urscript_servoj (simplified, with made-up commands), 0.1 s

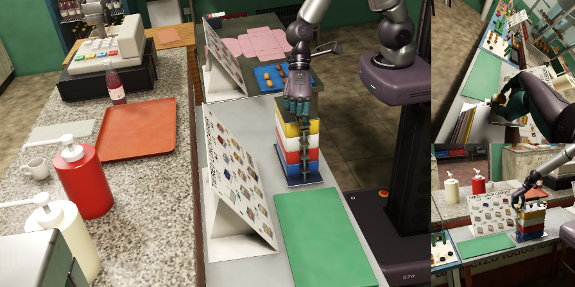R joints 0 24 30 108 32 29 -74, 439 282 250, 0 0 -100, 27 96 0, 17, tips 17 24 124, 15 68 125, 7 43 71, -10 40 64, -21 40 57. Torso joints 757. Base. Camera 688 1254 872, 1 -83 -56, -99 7 -13
servoj([0.0055, 0.4167, 0.5322, 1.8856, 0.5622, 0.5115, -1.2933])
rq_move(211)
set_thumb([0.017, 0.024, 0.124])
set_index([0.015, 0.068, 0.125])
set_middle([0.007, 0.043, 0.071])
set_ring([-0.010, 0.040, 0.064])
set_little([-0.021, 0.040, 0.057])
set_torso([0.757])
set_base([0.000, 0.000, 0.0000])

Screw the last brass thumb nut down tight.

servoj([0.0046, 0.4166, 0.5316, 1.8855, 0.5616, 0.5114, -1.2924])
rq_move(210)
set_thumb([0.004, 0.025, 0.124])
set_index([0.026, 0.067, 0.125])
set_base([0.000, 0.000, 0.0001])
